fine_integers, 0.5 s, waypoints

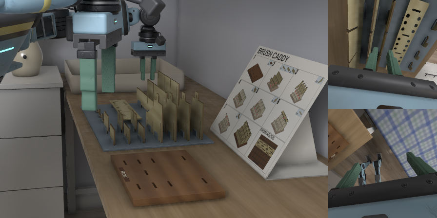R 462 -276 1041, 0 1 -100, 0 -100 -1, 110. L 397 683 893, -1 -1 -100, -92 -39 2, 22. Base. Camera 637 -994 1200, -10 96 -24, 99 11 2
46159,-27590,104132,-31345,-27,58,11000,39685,68317,89328,26056,-17287,-117,2229,0,0,0

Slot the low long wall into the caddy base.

46197,-27556,104136,-31355,-14,70,11000,39056,68457,81057,26026,-17488,68,2229,-17,-19,3
